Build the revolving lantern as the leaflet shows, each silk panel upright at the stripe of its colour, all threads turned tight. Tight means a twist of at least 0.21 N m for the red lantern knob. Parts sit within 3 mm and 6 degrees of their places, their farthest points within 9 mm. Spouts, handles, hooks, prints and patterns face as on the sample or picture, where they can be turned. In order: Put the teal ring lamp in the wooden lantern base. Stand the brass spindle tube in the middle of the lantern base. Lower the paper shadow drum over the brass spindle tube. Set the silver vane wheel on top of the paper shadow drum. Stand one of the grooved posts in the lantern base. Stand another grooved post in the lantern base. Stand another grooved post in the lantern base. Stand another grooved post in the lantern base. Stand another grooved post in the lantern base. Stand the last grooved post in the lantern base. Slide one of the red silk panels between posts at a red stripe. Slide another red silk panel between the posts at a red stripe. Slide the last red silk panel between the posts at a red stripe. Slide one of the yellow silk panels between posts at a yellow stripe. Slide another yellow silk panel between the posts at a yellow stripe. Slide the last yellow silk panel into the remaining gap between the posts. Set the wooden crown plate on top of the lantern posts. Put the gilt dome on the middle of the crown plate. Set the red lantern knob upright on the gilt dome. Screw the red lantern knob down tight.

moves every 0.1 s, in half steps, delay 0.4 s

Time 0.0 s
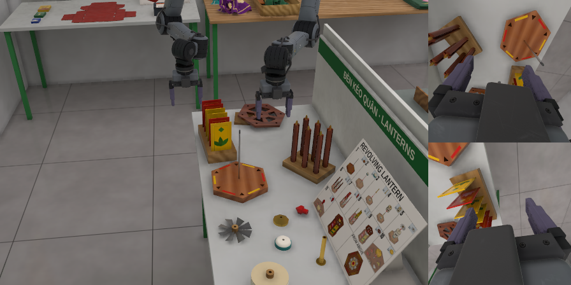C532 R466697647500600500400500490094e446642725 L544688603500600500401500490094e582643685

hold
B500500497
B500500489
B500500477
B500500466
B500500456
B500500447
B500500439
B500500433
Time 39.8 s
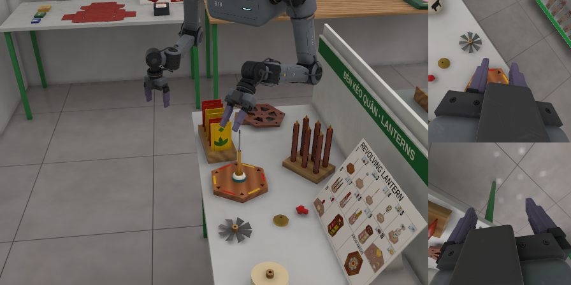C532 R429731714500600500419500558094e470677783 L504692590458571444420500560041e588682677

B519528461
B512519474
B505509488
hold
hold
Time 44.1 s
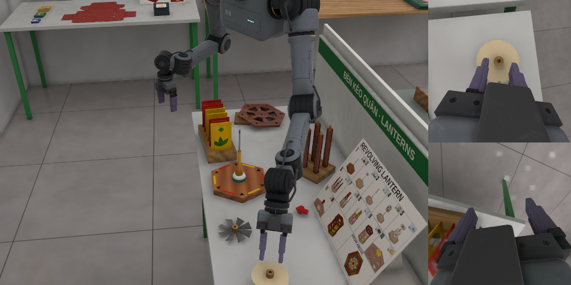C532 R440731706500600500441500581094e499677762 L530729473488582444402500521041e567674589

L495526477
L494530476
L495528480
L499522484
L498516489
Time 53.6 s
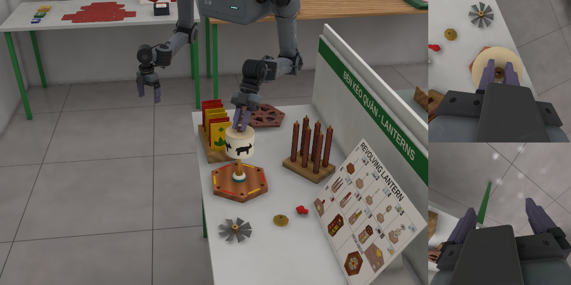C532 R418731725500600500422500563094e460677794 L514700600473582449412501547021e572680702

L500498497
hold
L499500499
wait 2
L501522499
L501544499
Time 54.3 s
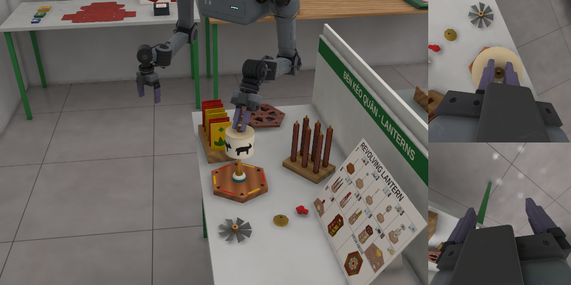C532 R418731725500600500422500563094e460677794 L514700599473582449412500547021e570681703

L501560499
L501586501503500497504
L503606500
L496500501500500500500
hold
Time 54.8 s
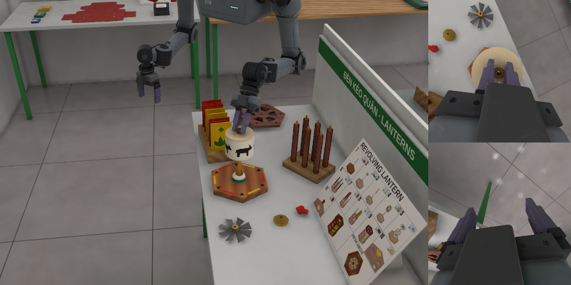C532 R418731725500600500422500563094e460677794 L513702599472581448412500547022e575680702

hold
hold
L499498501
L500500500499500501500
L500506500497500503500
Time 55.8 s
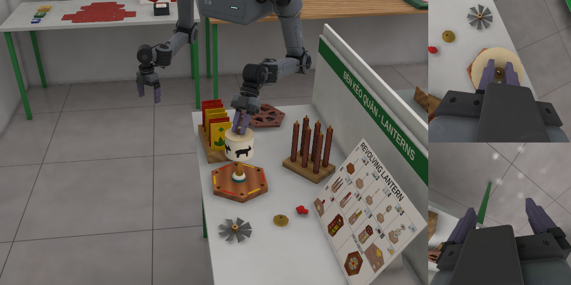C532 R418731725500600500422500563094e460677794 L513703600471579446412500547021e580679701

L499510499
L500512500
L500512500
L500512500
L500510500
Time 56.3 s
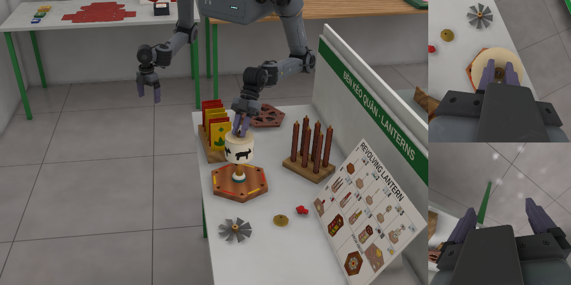C532 R418731725500600500422500563094e460677794 L513706600471578445412500547021e584677700

L500510500
L500512500
L500512500
L500510500
L500510500
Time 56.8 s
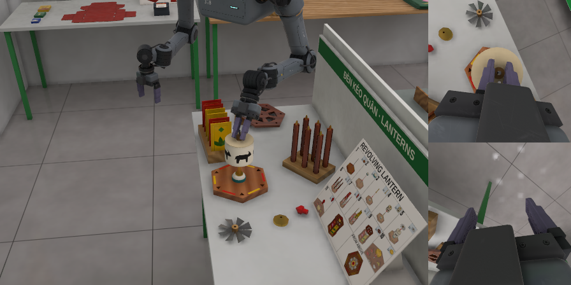C532 R418731725500600500422500563094e460677794 L513709600471578445412500547021e585677700

L500512500
L500512500
L500510500
L500510500
L500512500
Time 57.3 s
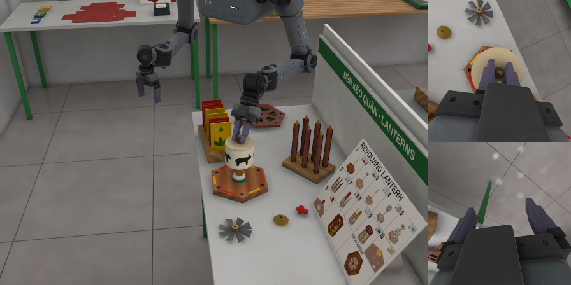C532 R418731725500600500422500563094e460677794 L513712600471578445412500547021e586677700

L500512500
L500510500
L500510500
L500512500
L500512500
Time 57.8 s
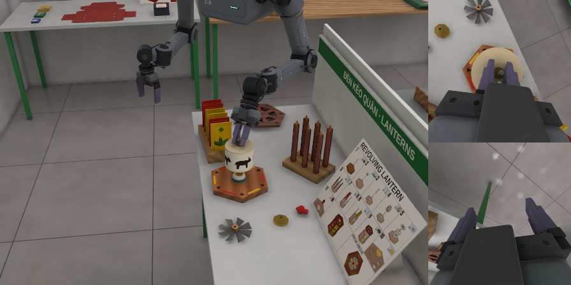C532 R418731725500600500422500563094e460677794 L513716600471578445412500547021e586677700

L501512501
L500510500
L500508500
hold
hold
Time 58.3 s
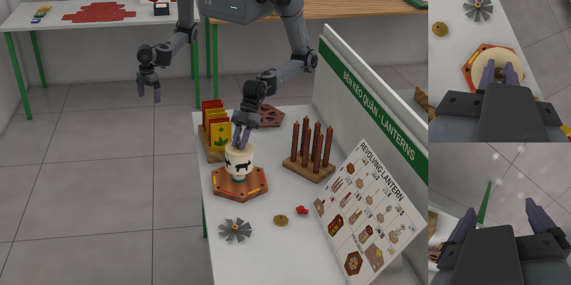C532 R418731725500600500422500563094e460677794 L513719600471578445412500547021e586677700

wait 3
L500502503
hold
hold
L500500503500500500513
hold
hold
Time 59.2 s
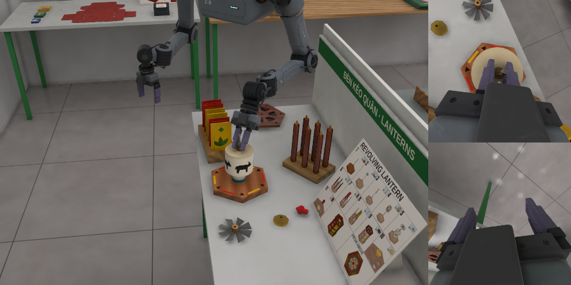C532 R418731725500600500422500563094e460677794 L513720600471578445412500547021e587677700

hold
hold
hold
L509486516
L517470533500500500506
L518454535
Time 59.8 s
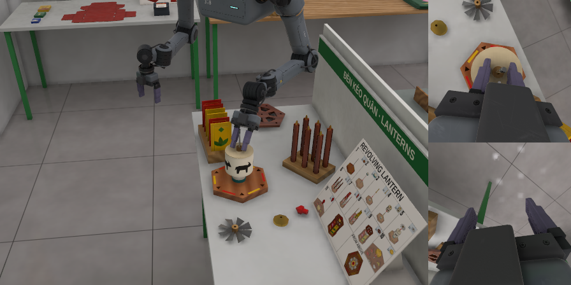C532 R418731725500600500422500563094e460677794 L513720600471578445412500547034e587677700

L509438519
L495426491
L482426462503502500500e426530484
L478458434e377542477
L481500417501502499500e373538461
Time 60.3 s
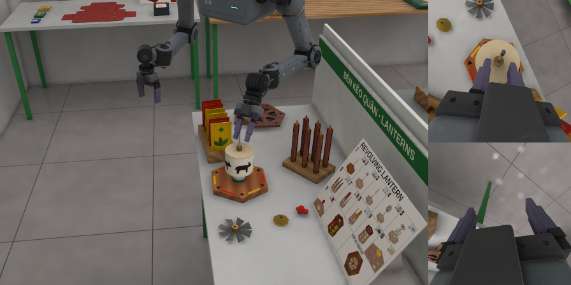C532 R418731725500600500422500563094e460677794 L517712606471578445412500547035e591674705

L490532415501502499500e406526450
L501546415501502499500e440514443
L510552418e467508440
L512556421501500499500e486506437
L514562426501500499500e499504436
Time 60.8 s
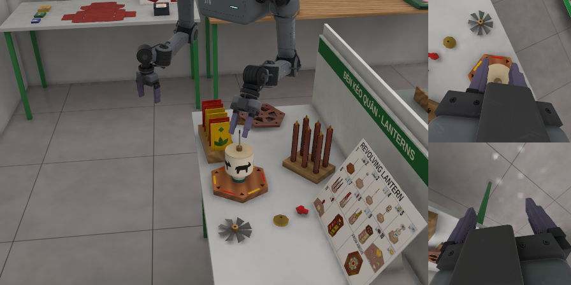C532 R418731725500600500422500563094e460677794 L512703591470579447412500548040e569681700

L512566430501502499500
L510568431
L508568431
L502568431501500499500
L495568432
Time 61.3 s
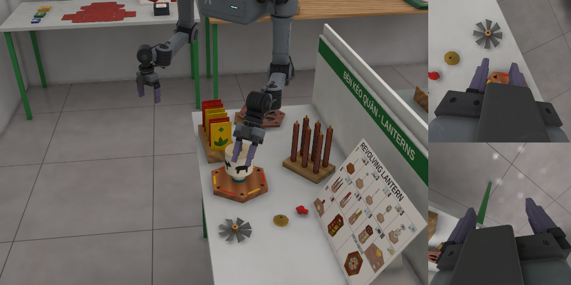C532 R418731725500600500422500563094e460677794 L514719569470580449413499549040e560684683

L483568434501502499500
L479566441
L481552452
L486534470
L494518487
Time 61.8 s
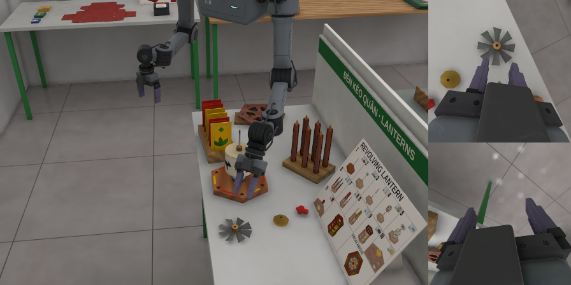C532 R418731725500600500422500563094e460677794 L514738550470581450414499550040e559682664

L499506496
hold
L500500500
L500504500500500500494
L496516490500500497500
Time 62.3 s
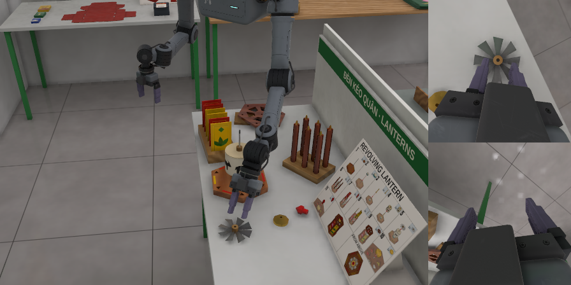C532 R418731725500600500422500563094e460677794 L510748541470582451414499551040e555677650

L491526478
L488530475
L490530480
L492524485
L495516491
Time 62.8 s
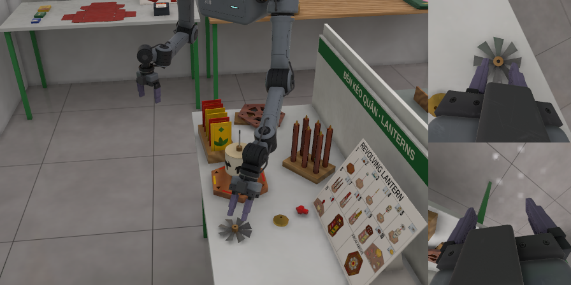C532 R418731725500600500422500563094e460677794 L509750539471582451414500551040e554676648

L497508494
hold
L500500500
hold
hold
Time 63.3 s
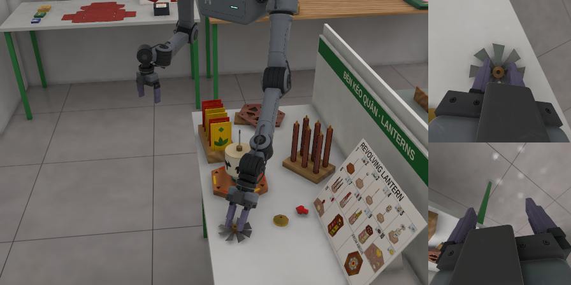C532 R418731725500600500422500563094e460677794 L507757535471582451414500551034e549671638

hold
L500500500500500500494
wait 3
L500500500500500500494
hold
L500500500500500500494
hold
L500500500500500500494
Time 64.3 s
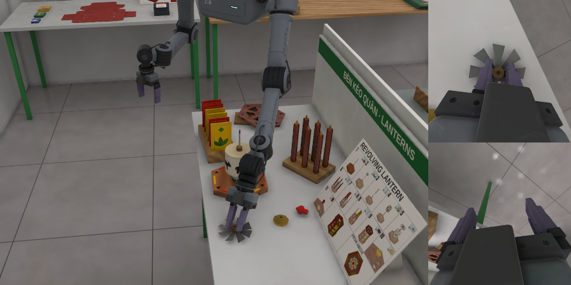C532 R418731725500600500422500563094e460677794 L507757535471582451414500551028e549670638

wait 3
L500480500
L500458503
L498442510500498500500
L498430515500496500500
L495420521500496500500
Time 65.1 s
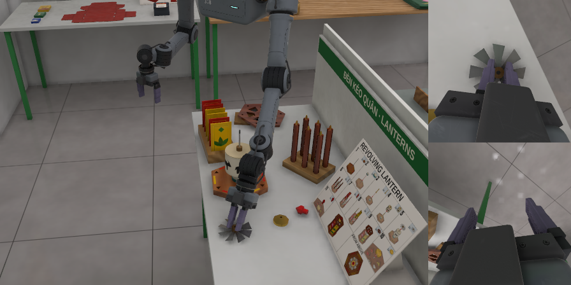C532 R418731725500600500422500563094e460677794 L507757535471582451414500551021e549670638

L495414524500494500500
L495410524500494500500
L495410524500494500500
L495410524501494501500
L495410524501494501500
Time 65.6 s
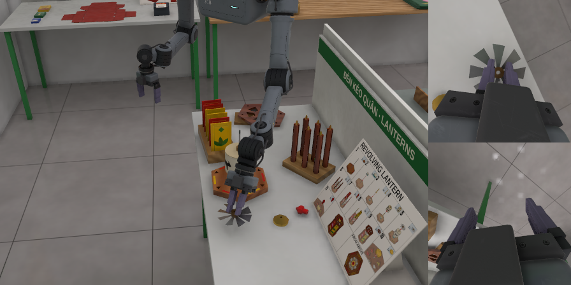C532 R418731725500600500422500563094e460677794 L506740538472582450413500549021e553676648

L495410524500494500500
L495410524500494500500
L495410524500494500500
L493416522500494500500
L494434517500496500500
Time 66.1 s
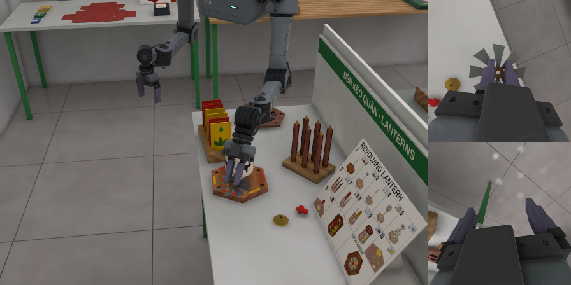C532 R418731725500600500422500563094e460677794 L505714545475582448410500543021e552679656

L497456511500498500500
L498478504500498500500
L500494500
hold
L500500500
